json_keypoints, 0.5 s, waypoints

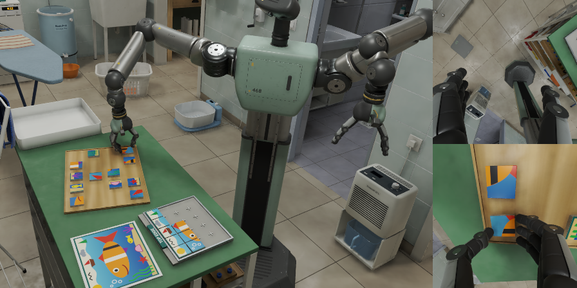R 173 -594 41, -7 10 -99, 51 -85 -12, 40, tips 0 -29 145, 23 27 147, 0 28 147, -23 27 146. L 453 304 382, 0 0 -100, 0 -100 0, 126, tips 0 76 145, 23 -74 147, 0 -74 147, -23 -74 147. Base. Camera 1637 46 1003, -85 -14 -51, -20 98 7
{"right": {"points": [180.6, -606.6, 159.8, 157.6, -568.6, 44.4, 187.8, -619.5, 37.1], "thumb": [0.0, -29.4, 145.1], "index": [23.0, 27.2, 146.6], "middle": [0.0, 28.0, 146.8], "ring": [-23.0, 27.2, 146.3]}, "left": {"points": [453.4, 303.8, 501.7, 453.3, 230.8, 381.7, 453.2, 376.9, 381.7], "thumb": [0.0, 75.7, 144.9], "index": [23.0, -74.1, 146.5], "middle": [0.0, -74.1, 146.5], "ring": [-23.0, -74.1, 146.5]}, "base": [0.0, 0.0, 0.000]}

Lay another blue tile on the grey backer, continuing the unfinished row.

{"right": {"points": [180.2, -607.9, 146.6, 159.4, -573.1, 30.7, 185.5, -617.2, 24.3], "thumb": [0.0, -24.4, 145.1], "index": [23.0, 22.3, 146.6], "middle": [0.0, 22.9, 146.8], "ring": [-23.0, 23.2, 146.3]}, "left": {"points": [453.4, 303.7, 501.7, 453.3, 230.6, 381.7, 453.3, 376.7, 381.6]}}
